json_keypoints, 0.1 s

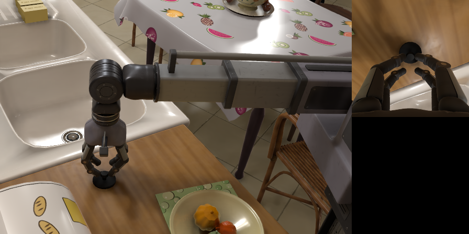R 34 733 911, 0 0 -100, 0 100 0, 17, tips 18 -16 147, 18 17 147, -18 17 147, -18 -18 147. Camera -678 728 1637, 77 -16 -62, -11 -99 12
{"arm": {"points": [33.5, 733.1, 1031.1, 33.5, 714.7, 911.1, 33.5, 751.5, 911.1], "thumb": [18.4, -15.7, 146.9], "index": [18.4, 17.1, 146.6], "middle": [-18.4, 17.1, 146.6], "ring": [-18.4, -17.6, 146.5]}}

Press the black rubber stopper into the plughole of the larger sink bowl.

{"arm": {"points": [33.5, 733.1, 1031.1, 33.5, 723.1, 911.1, 33.5, 743.1, 911.1], "thumb": [18.4, -4.7, 141.9], "index": [18.4, 1.1, 140.6], "middle": [-18.4, 1.1, 140.6], "ring": [-18.4, -1.6, 140.6]}}
